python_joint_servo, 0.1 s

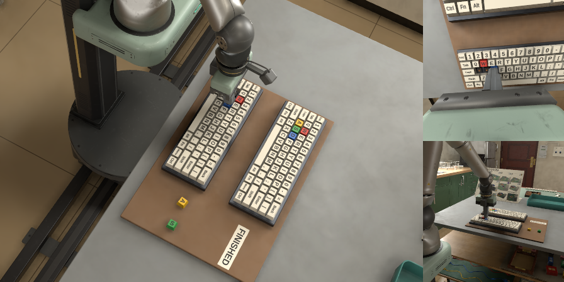R joints 79 9 53 130 -8 41 -21, 365 -172 910, 7 0 -100, 0 -100 0, 0. Torso joints 440. Camera 595 -966 2166, -15 47 -87, 88 46 10
arm.servo_j([1.385, 0.162, 0.932, 2.272, -0.143, 0.712, -0.359])
arm.gripper.move(0.000)
torso.move(0.440)

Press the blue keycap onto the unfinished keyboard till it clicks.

arm.servo_j([1.322, 0.207, 0.902, 2.238, -0.225, 0.782, -0.266])
